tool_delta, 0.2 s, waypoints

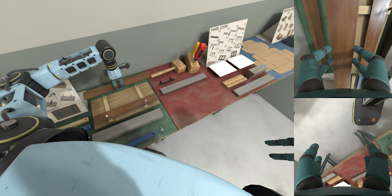R 439 327 6, 0 100 0, -96 0 27, 112, tips 19 -66 131, 19 66 131, -19 66 131, -19 -66 131. L -176 469 395, 0 100 2, 41 1 -91, 48, tips 19 31 130, 19 -34 131, -19 -33 131, -19 31 131. Base. Head 16 58. Camera 618, 0 85 53, 100 0 0

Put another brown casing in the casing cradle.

R500500500500500500500i500500500r500500500 L497538527498500500485t500474491i500544481m500543482r500459481 B500500500
